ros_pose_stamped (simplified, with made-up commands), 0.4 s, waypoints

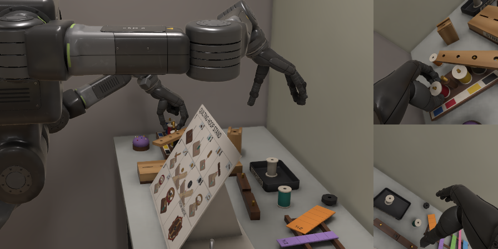R 570 2 267, 0 0 -100, 100 0 0, 96, tips 15 -12 123, 21 106 124, 4 106 125, -13 107 122, -28 104 102. L 391 423 64, 0 0 -100, -100 7 0, 26, tips 15 -26 124, 24 -67 125, 6 -68 125, -10 -43 56, -22 -42 51. Base. Camera 119 -1138 638, 19 92 -34, 98 -20 0
right_pose: {position: {x: 0.5702, y: 0.0024, z: 0.2668}, orientation: {x: -0.707, y: -0.707, z: 0.001, w: 0.000}}
right_gripper: {position: 0.0960}
right_thumb: {thumb_x: 0.0150, thumb_y: -0.0120, thumb_z: 0.1231}
right_index: {index_x: 0.0211, index_y: 0.1056, index_z: 0.1242}
right_middle: {middle_x: 0.0040, middle_y: 0.1063, middle_z: 0.1253}
right_ring: {ring_x: -0.0125, ring_y: 0.1067, ring_z: 0.1216}
right_little: {little_x: -0.0282, little_y: 0.1044, little_z: 0.1022}
left_pose: {position: {x: 0.3909, y: 0.4230, z: 0.0643}, orientation: {x: -0.682, y: 0.731, z: 0.001, w: 0.002}}
left_gripper: {position: 0.0262}
left_thumb: {thumb_x: 0.0151, thumb_y: -0.0263, thumb_z: 0.1241}
left_index: {index_x: 0.0240, index_y: -0.0670, index_z: 0.1251}
left_middle: {middle_x: 0.0062, middle_y: -0.0680, middle_z: 0.1252}
left_ring: {ring_x: -0.0099, ring_y: -0.0427, ring_z: 0.0558}
left_little: {little_x: -0.0222, little_y: -0.0422, little_z: 0.0510}
base: {forward: 0.0000, left: 0.0000, turn_left: 0.000}

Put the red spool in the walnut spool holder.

left_pose: {position: {x: 0.3907, y: 0.4227, z: 0.0767}, orientation: {x: -0.674, y: 0.738, z: 0.001, w: 0.001}}
left_gripper: {position: 0.0374}
left_thumb: {thumb_x: 0.0151, thumb_y: -0.0195, thumb_z: 0.1241}
left_index: {index_x: 0.0235, index_y: -0.0745, index_z: 0.1251}
left_middle: {middle_x: 0.0062, middle_y: -0.0752, middle_z: 0.1253}
left_ring: {ring_x: -0.0099, ring_y: -0.0417, ring_z: 0.0578}
left_little: {little_x: -0.0222, little_y: -0.0411, little_z: 0.0520}
base: {forward: -0.0001, left: 0.0001, turn_left: 0.000}
